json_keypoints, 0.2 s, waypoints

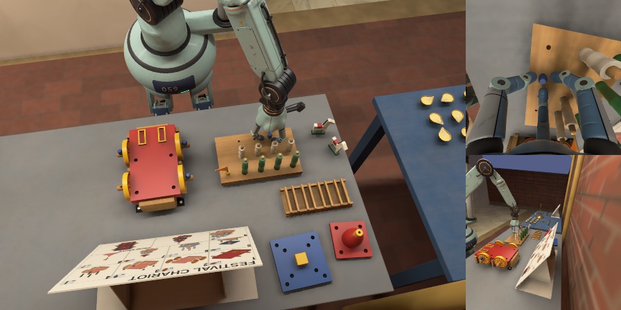R 327 281 38, -1 0 -100, 94 -35 0, 26, tips 0 -21 146, 18 11 146, -18 10 146. Base. Camera 854 90 968, -45 7 -89, 16 99 -1
{"arm": {"points": [327.2, 281.1, 157.9, 304.8, 288.8, 38.0, 348.2, 272.5, 37.9], "thumb": [0.0, -21.1, 146.4], "index": [18.2, 10.7, 146.2], "middle": [-18.5, 10.5, 146.1]}, "base": [0.0, 0.0, 0.000]}

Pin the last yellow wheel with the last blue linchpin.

{"arm": {"points": [327.1, 281.0, 157.9, 305.4, 288.5, 37.9, 347.7, 272.7, 37.8], "thumb": [0.0, -19.2, 146.4], "index": [16.7, 9.8, 146.2], "middle": [-17.0, 9.4, 146.0]}}
